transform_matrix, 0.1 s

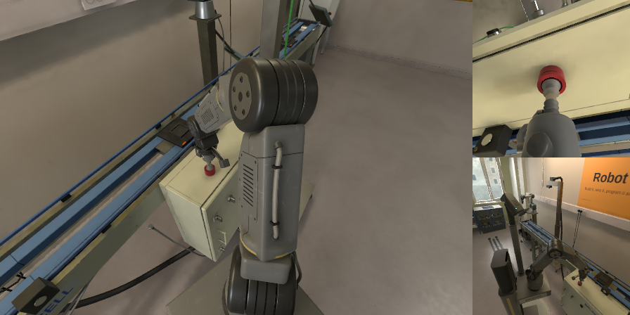R 450 -128 22, 0 0 -100, -28 96 0, 0. Base. Head -38 48. Camera 2 103 630, 53 -41 -74, -62 -79 0
matrix: -0.961 -0.278 -0.004 0.450 -0.278 0.961 0.000 -0.128 0.003 0.001 -1.000 0.022; gripper: 0.000
base: 0.000 0.000 0.000
head: -0.663 0.839

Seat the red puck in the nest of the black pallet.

matrix: -0.961 -0.277 -0.004 0.450 -0.277 0.961 -0.001 -0.128 0.004 0.000 -1.000 0.029
head: -0.661 0.839
